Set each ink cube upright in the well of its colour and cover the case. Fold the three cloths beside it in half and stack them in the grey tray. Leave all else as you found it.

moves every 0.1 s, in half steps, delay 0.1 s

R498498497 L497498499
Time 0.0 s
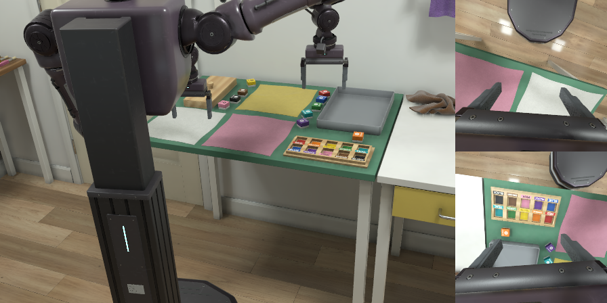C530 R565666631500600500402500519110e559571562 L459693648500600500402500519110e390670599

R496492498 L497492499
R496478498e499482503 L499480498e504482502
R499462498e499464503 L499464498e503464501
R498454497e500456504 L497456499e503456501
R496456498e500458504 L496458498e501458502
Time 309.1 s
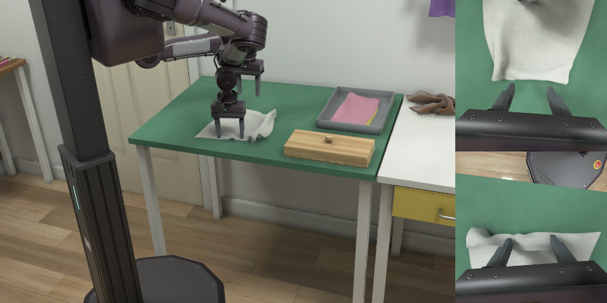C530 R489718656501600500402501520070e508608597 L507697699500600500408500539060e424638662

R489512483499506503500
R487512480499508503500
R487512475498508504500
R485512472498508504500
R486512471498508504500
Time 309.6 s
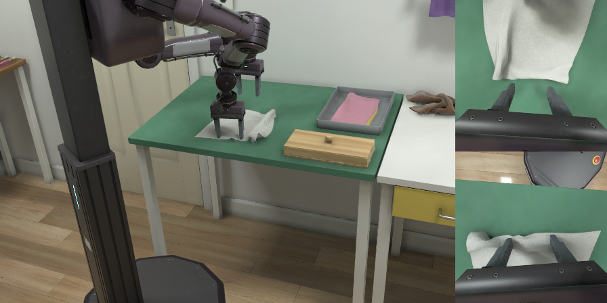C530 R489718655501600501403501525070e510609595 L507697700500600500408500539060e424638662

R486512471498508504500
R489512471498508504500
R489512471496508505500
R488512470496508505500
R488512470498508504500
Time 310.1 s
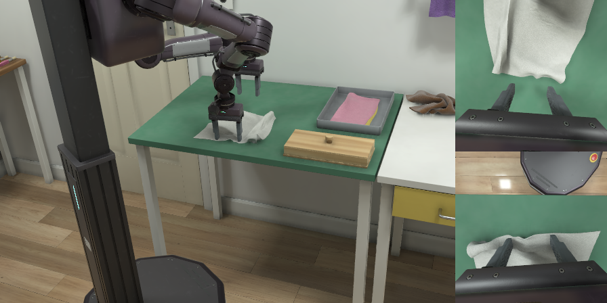C530 R487718652501600502405501531070e511610592 L507697699500600500408500539060e424638662

R489512471498508504500e502504492
R489512471496508505500
R489512471496510505500
R488512470498510504500
R489512471498508504500
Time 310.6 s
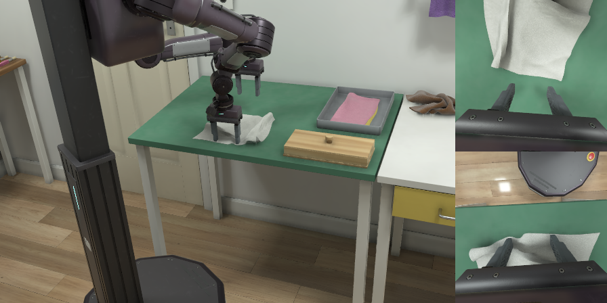C530 R486718649501600501407500537070e512610590 L507697699500600500408500539060e424638662

R489512471496508505500
R490512473
R491512475498506504500
hold
hold
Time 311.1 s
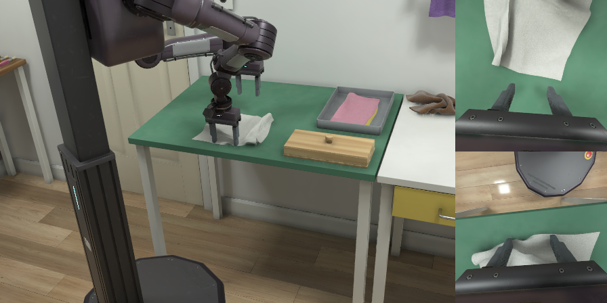C530 R485718646501600502409500542070e513611587 L507697699500600500408500539060e424638662

hold
R494502483493502504500 L501500497500502500500
R495494484 L502504496500504500500
R499482494496502505500 L504506495500504500500
R501470502496502505500 L504508495502504499500
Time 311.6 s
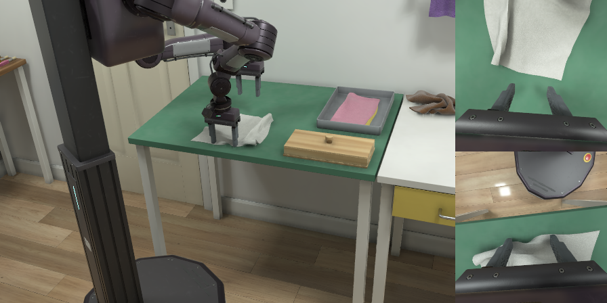C530 R484717644500600499409500542070e514611586 L508698699500600500409500541060e425638662

R501468516 L507508496502506499500
R501472528498504501490 L507510496500506500500
R504474533500506500500 L508510497500506500500
R505474535500506500500 L507512496500506500500
R503476531500506500500 L508512495500506500500
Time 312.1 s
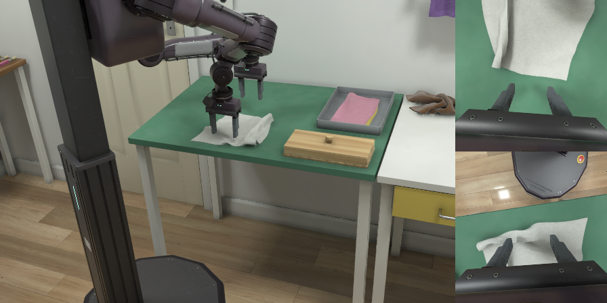C530 R485710650498600498411499546061e513608591 L510701698500600500411500545060e427637663

R502480529 L508510495
R504484521499502498500 L505504497499502498500
R501488513499502498500 L502502496499502498500
R499494506500502500500
L498500497
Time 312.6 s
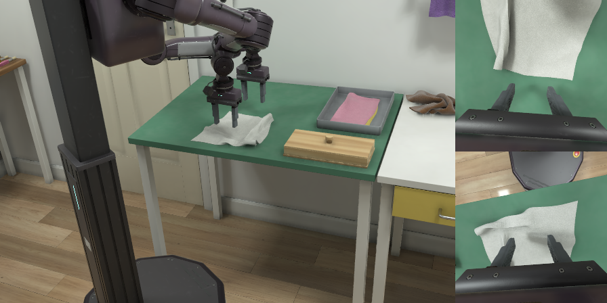C530 R486705656498600497412500548060e511606595 L512703698500600500412500548060e429636663

hold
hold
hold
hold
B496503500
B486510501
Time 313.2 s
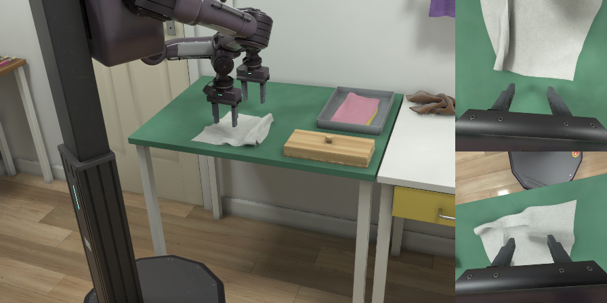C530 R486705657498600497413499549060e510606595 L512704698500600500412500548060e428636663

B475519501
B469524501
B471523501
B481514501
hold
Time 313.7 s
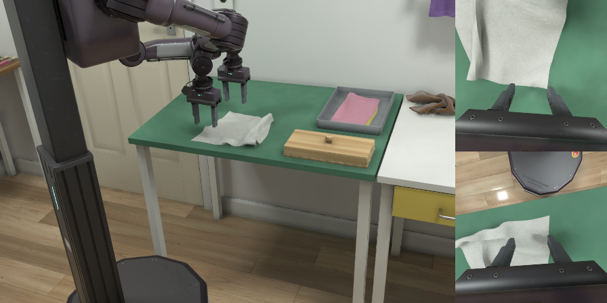C530 R467705658499600498412500548060e495606596 L493703699501600500412501548060e412636664

hold
hold
hold
hold
hold
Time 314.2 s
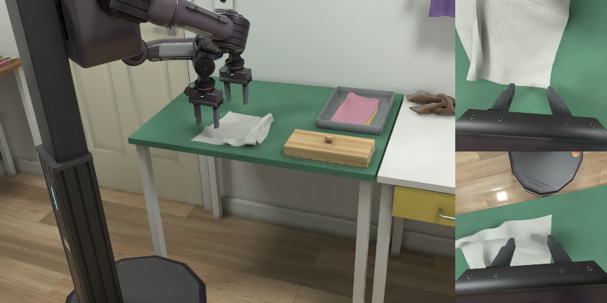C530 R470706658498600497412499548060e494606596 L496704699500600500412500548060e412635664

hold
hold
hold
hold
R498506497 L498506497
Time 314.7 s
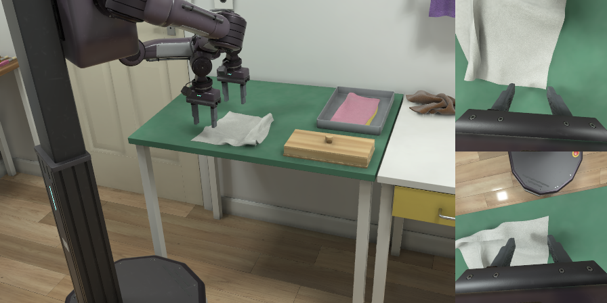C530 R469706658498600497412499548060e494606596 L495704699500600500412500548060e411636664

R498512497502502499500 L495516496
R499520498 L498524497
R501524497502502499500 L502526496
R501526497503502498500 L502530496
R502526496 L501530494
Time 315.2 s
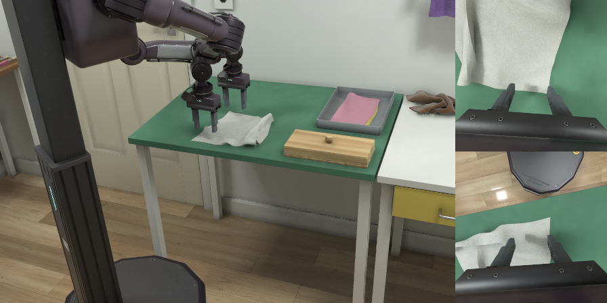C530 R468710657499600499413500549060e492608596 L495710698500600500412500548060e412635665

R501526497502502499500 L499530494
R499526498502502499500 L500528496
R499524498 L499524498
R499520498 L499520498
R499512498 L496512498
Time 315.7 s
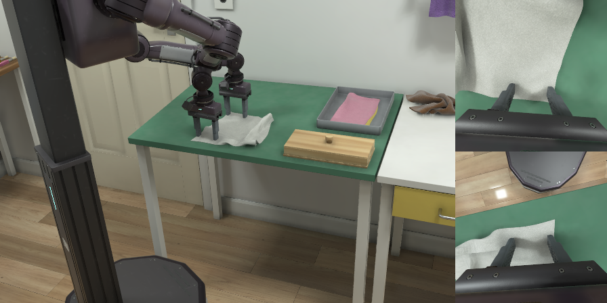C530 R469718657500600500414500551060e490612596 L495718698500600500412500548060e415633665

L496506498500502500500
hold
L496506498500500500500
hold
R498506497500500500496 L496506498500500500496
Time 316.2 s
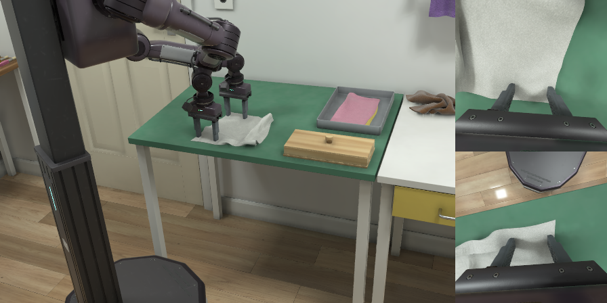C530 R469718657500600500414500551060e489612596 L495718698500600500412500548060e416632666

hold
hold
hold
hold
hold
R499506498500500500494 L496506498498500501495
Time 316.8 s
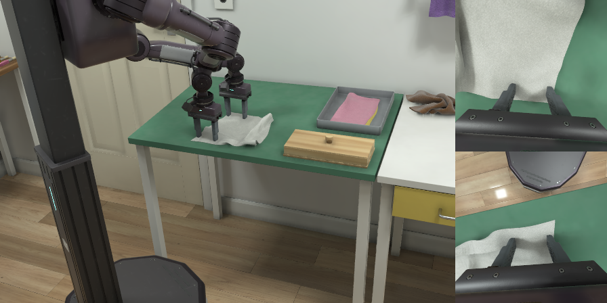C530 R469718658500600500414500551058e489612596 L495718698500600501412500548057e416632666

hold
R500506496500500500495 L496506498500500500495
hold
R500506496500500500495 L496506498500500500494
hold
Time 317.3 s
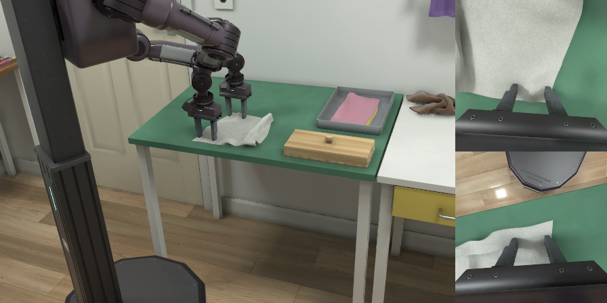C530 R469718658500600500414500550046e490612596 L495718698500600501412500548045e416632666

R501506497500500500494 L496506498500500500495
hold
R501506497500502500495 L494506499498500501495
hold
R500506496500500500494 L496506498500500500495
